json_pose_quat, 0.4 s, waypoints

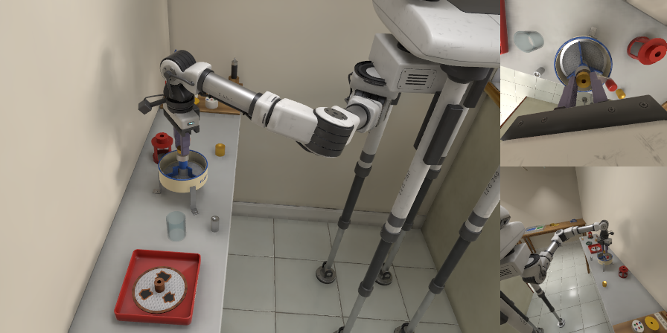R 764 130 168, 0 -1 -100, 49 -87 1, 25. Camera 684 981 801, -9 -77 -63, -100 6 7
{"arm": {"position": [0.764, 0.130, 0.168], "rotation": [0.004, 0.968, 0.251, -0.001], "gripper": 0.025}}

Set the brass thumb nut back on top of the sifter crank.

{"arm": {"position": [0.765, 0.130, 0.166], "rotation": [0.004, 0.968, 0.251, 0.000], "gripper": 0.016}}
